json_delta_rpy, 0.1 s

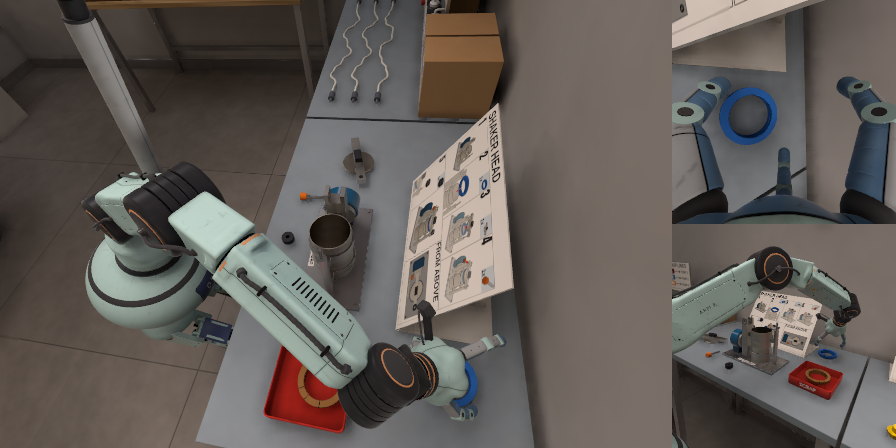R 659 -280 92, 60 29 -75, 72 -61 34, 127, tips 0 -71 147, 62 36 147, -62 36 147. Camera 506 -439 731, -11 58 -81, 99 6 -9

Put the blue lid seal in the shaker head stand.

{"arm": {"position": {"x": 0.7, "y": -0.3, "z": -6.2}}}
